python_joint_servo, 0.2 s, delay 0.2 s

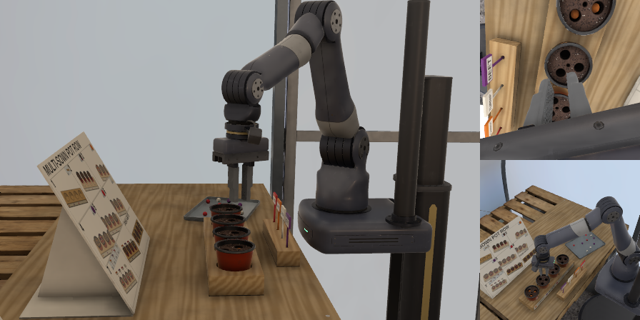R joints -48 33 77 0 69 -71, 381 361 158, 1 1 -100, 88 48 1, 20. Torso joints 514. Base. Camera 501 1541 447, -10 -98 -18, -100 10 2
arm.servo_j([-0.843, 0.581, 1.348, -0.002, 1.201, -1.232])
arm.gripper.move(0.020)
torso.move(0.514)
base.move(0.000, 0.000, 0.000)

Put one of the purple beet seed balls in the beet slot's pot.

arm.servo_j([-0.694, 0.385, 1.610, -0.001, 1.144, -1.373])
